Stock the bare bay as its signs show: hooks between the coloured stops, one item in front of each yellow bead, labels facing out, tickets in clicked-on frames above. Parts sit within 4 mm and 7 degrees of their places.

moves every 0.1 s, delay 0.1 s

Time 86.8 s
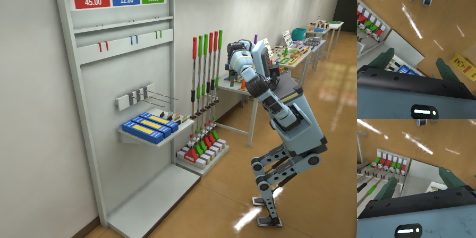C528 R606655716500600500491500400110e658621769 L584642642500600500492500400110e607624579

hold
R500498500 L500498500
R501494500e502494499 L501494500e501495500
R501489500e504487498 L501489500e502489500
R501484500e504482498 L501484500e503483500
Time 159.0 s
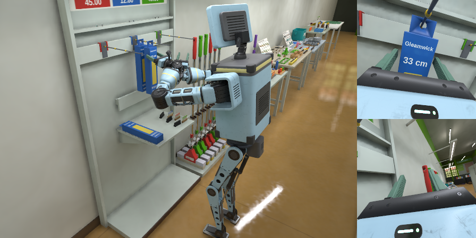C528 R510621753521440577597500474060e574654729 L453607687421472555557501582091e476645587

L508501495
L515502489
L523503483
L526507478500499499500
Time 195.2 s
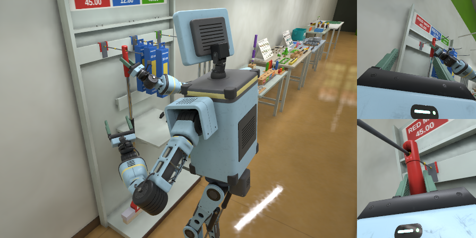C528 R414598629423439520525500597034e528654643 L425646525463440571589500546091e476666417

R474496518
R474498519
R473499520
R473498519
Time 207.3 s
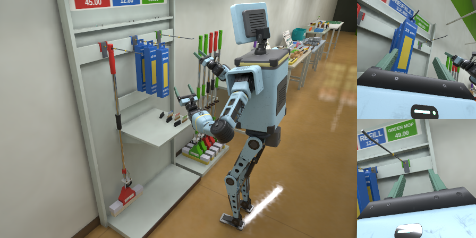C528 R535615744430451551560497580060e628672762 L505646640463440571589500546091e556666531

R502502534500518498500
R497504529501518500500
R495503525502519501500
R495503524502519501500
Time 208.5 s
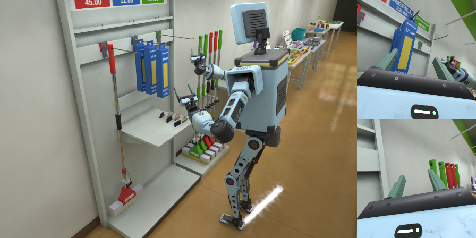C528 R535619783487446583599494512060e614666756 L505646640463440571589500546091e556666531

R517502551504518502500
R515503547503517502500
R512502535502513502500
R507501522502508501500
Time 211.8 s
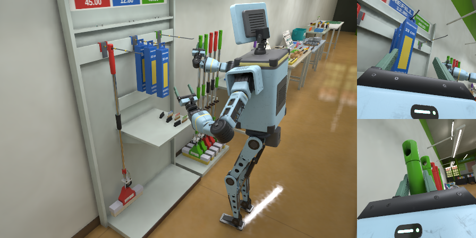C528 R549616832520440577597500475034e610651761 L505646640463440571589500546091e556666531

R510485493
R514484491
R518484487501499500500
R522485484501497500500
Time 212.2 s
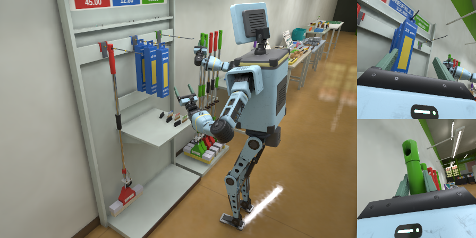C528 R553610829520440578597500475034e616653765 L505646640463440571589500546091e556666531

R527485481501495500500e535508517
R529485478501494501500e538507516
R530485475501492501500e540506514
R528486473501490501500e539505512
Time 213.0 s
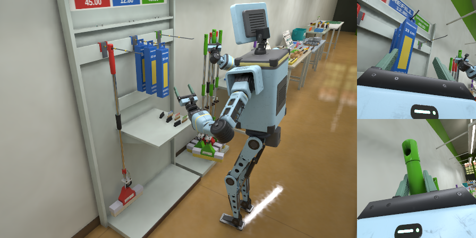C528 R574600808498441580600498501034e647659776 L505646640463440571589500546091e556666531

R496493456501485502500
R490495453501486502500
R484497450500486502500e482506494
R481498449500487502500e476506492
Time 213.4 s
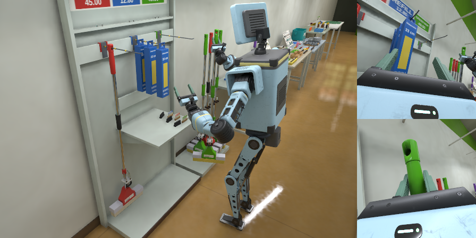C528 R574598789481440578597499523034e649661775 L505646640463440571589500546091e556666531

R480498449500487501500e473507489
R480498448501487501500e471508487
R480498447501487500500e470507486
R480498449501487499500e470506484
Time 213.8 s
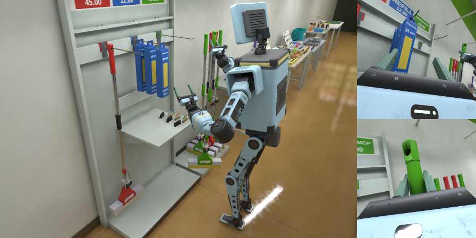C528 R565598767467440573591501541034e637664770 L505646640463440571589500546091e556666531

R479498451501487499500e472504484
R479498452501486500500e474503484
R479498456501485500500e477502485
R479498461500485500500e481502487
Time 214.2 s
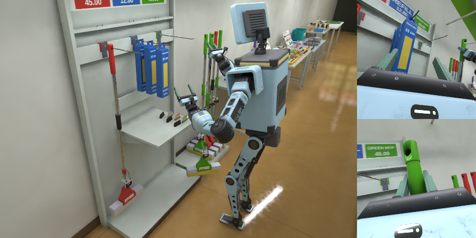C528 R557598745453440565581500559034e625667763 L505646640463440571589500546091e556666531

R478498464500484500500e484500489
R478498468501483500500e488498493
R477499472501483500500e492498496
R477499475501483500500e495497499
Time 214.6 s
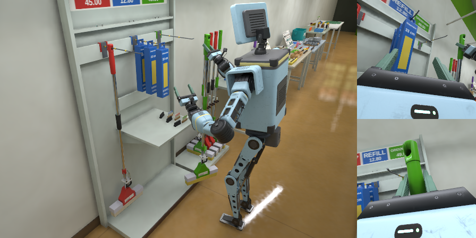C528 R547598729439440552564501577034e617667757 L505646640463440571589500546091e556666531

R479497478501483500500e498494501
R480499480501484499500e499495503
R482498483501486499500e499495503
R485499486501488499500e499496503
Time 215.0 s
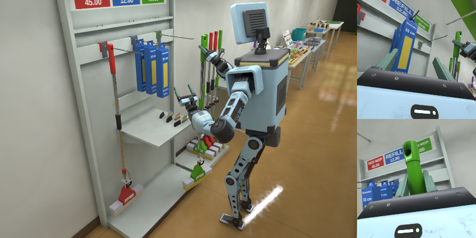C528 R538598718428439535543501590034e615666757 L505646640463440571589500546091e556666531

R489498488501490499500e499496503
R491499491500493499500e498497502
R494497494500495500500
R496498496500497500500
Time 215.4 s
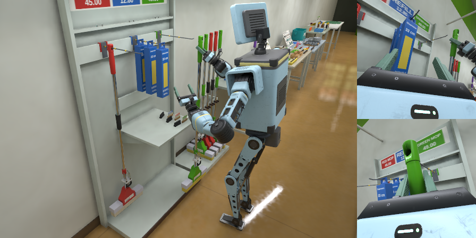C528 R533598713423440523529500596034e615665757 L505646640463440571589500546091e556666531

hold
hold
R500498500
hold
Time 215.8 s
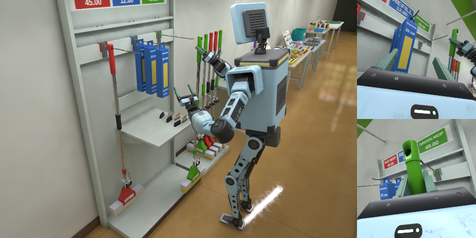C528 R531598712423440521526500597034e614665757 L505646640463440571589500546091e556666531

hold
hold
hold
hold
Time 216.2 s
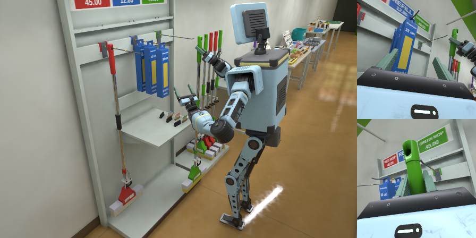C528 R531598712423440521526500597034e614665757 L505646640463440571589500546091e556666531

hold
R497497502
R494496505
R490496507
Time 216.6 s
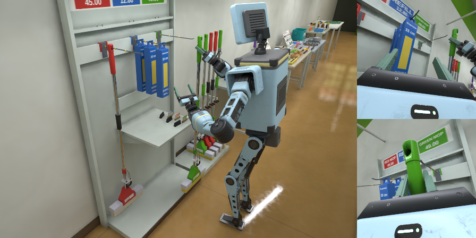C528 R531598712423440521526500597034e614665757 L505646640463440571589500546091e556666531

R488496508
R487496508
R488497509
R487499509
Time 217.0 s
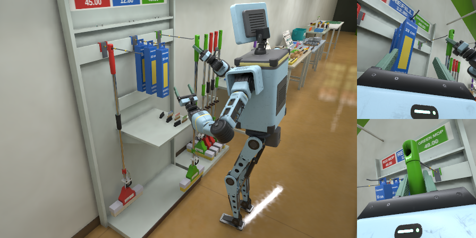C528 R526597716423440521526500597034e614663757 L505646640463440571589500546091e556666531

R487499510
R486500510
R484501511
R481501513
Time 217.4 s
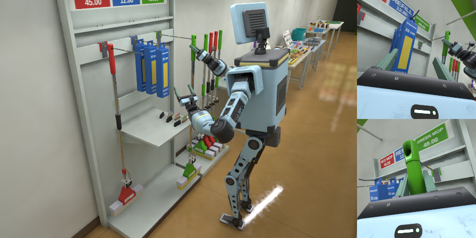C528 R520597720423439521526500597034e613662757 L505646640463440571589500546091e556666531

R479500515
R476499517
R474498518
R474497519e492490499
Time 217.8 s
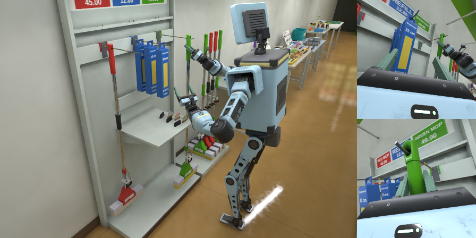C528 R511598726423440521526500597034e611661756 L505646640463440571589500546091e556666531

R473498519e492489498
R473499519e490490496
R474497519e489490494
R474499519e489490493
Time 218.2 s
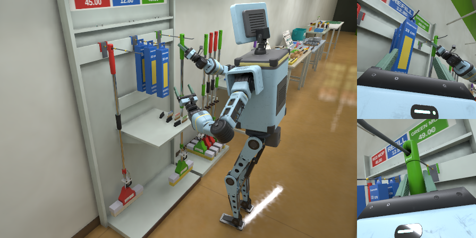C528 R501598733423439520526500597034e607657755 L505646640463440571589500546091e556666531

R474497518
R473498519
R473498519
R474498519
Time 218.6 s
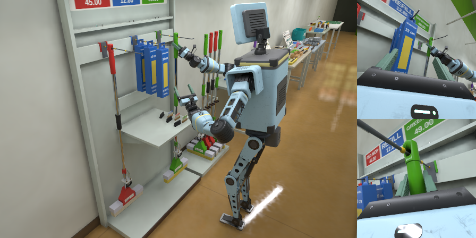C528 R487598743423439520526500597034e601653751 L505646640463440571589500546091e556666531

R474498518
R474498518
R475499517
R479499515
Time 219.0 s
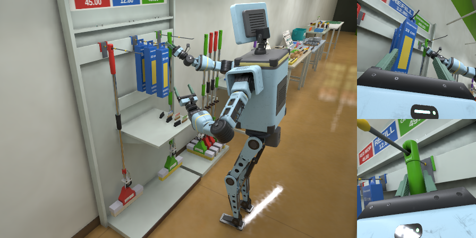C528 R476598751423439520526500597034e594644745 L505646640463440571589500546091e556666531

R484501511
R490501507
R495500504
R498498502
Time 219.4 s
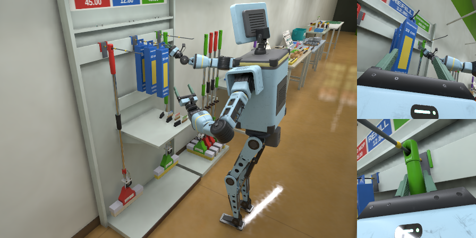C528 R468599756423439520526499597034e588635737 L505646640463440571589500546091e556666531

hold
hold
R500499499
hold
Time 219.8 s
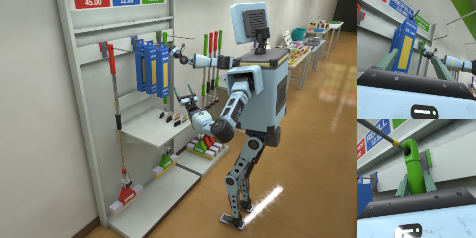C528 R468599757423440520526499597034e587634735 L505646640463440571589500546091e556666531

hold
hold
hold
hold
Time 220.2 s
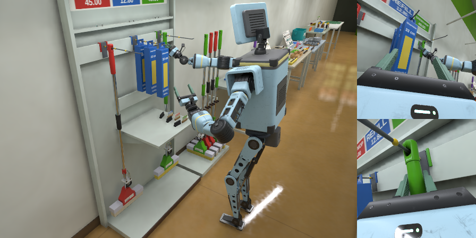C528 R468599756423440520526500597034e587634735 L505646640463440571589500546091e556666531

R501497499
hold
hold
hold
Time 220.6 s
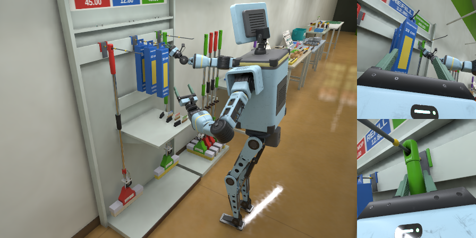C528 R468599756423440520526499597034e587634735 L505646640463440571589500546091e556666531

R501499499499500500526
hold
hold
hold
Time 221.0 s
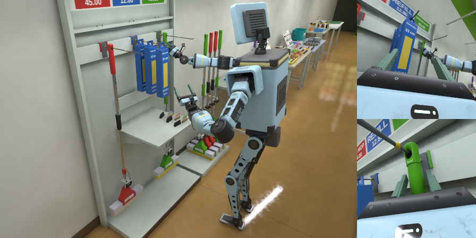C528 R468598756423439521526500597054e587634735 L505646640463440571589500546091e556666531

hold
hold
R504501499
R509503498
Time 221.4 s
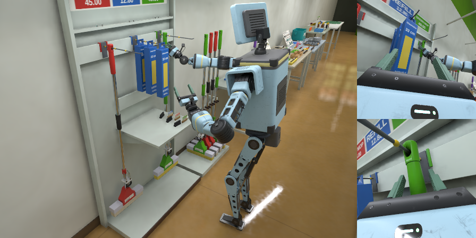C528 R468599756423440521526500597060e587634735 L505646640463440571589500546091e556666531

R516506496
R524507493
R531508490
R536509485501500500500
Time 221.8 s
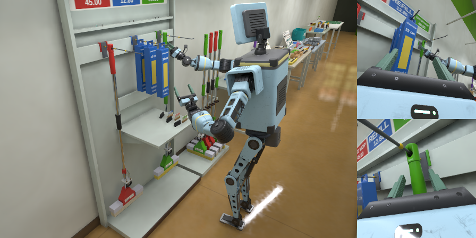C528 R473601755423440521526501597060e594644744 L505646640463440571589500546091e556666531

R539509478501501500500e528533518
R541509472501502501500e526529513
R541508468501503501500e522526508
R541509466500503501500e520525505
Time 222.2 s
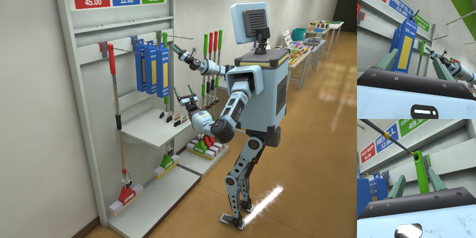C528 R491606746423440522528500596060e606659752 L505646640463440571589500546091e556666531

R541509466500503500500
R541509466501503500500
R541508466501503501500
R540509467500503501500
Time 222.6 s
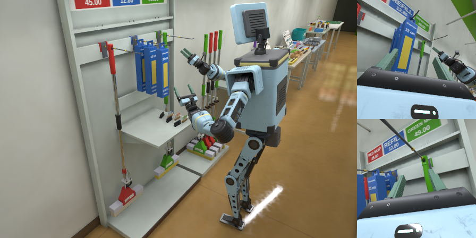C528 R509610732424440526532500595060e614669754 L505646640463440571589500546091e556666531

R536508470500503501500
R526506478
R516503486500501500500
R507501493
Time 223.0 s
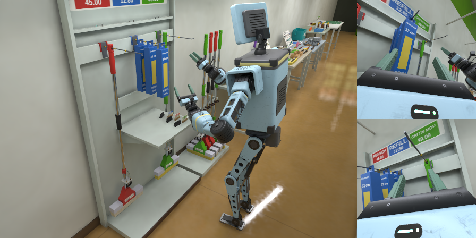C528 R525613720425440528536500593060e619677751 L506646640463440571589500546091e556666531

hold
R499500499500500501500
hold
hold
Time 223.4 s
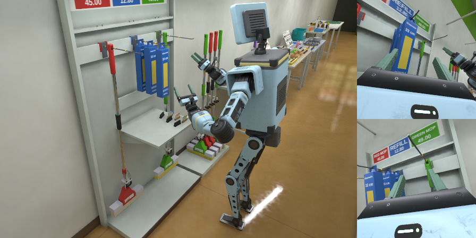C528 R526614718425440529536500593060e619678751 L505646640463440571589500546091e556666531

hold
hold
R499501501
hold
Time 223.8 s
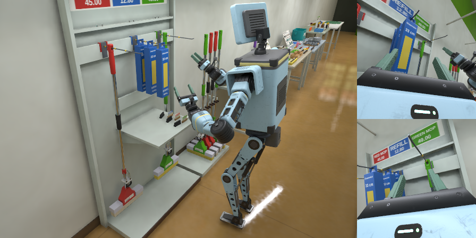C528 R526614718426440529536500593060e619678750 L505646640463440571589500546091e556666531

hold
hold
hold
B500497500
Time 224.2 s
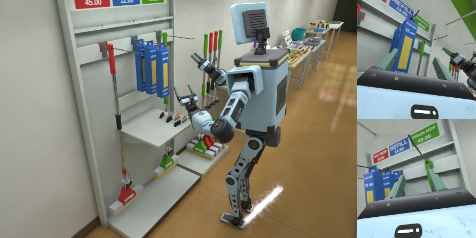C528 R526614718426440529536500593060e619678750 L505646640463440571589500546091e556666531

B499491500
B498483501
B498475501
B498471501
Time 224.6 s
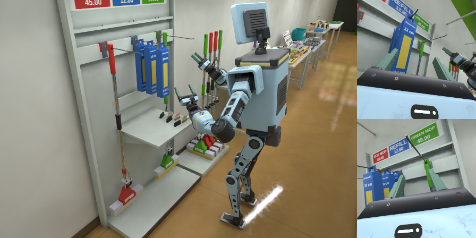C528 R527614720425440529536500593060e621678753 L506646641463440571589499546091e558666534

B497470501
R499500500 B497472501
B498476501
B498482501
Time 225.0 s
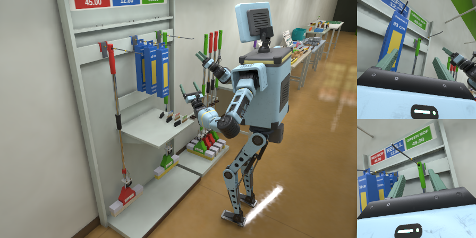C528 R535614730426440529536500593060e629678763 L515646652463440571589500546091e567666544

B499491500
hold
hold
hold
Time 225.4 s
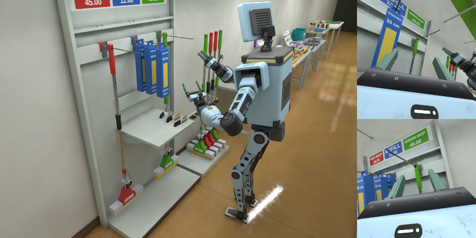C528 R540614735426440529536500593060e632678767 L519645657463440571589500546091e570666548

hold
hold
hold
hold
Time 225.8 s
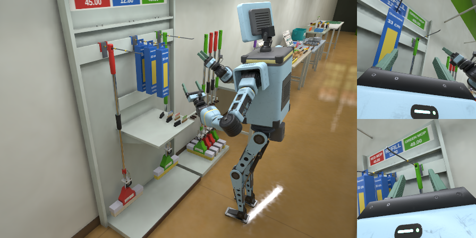C528 R539614734425440528536500593060e632678767 L519646656463440571589500546091e570666548

R501500505501502499500
R503501513502505497500
R506502523503510494500
R508502530504513492500
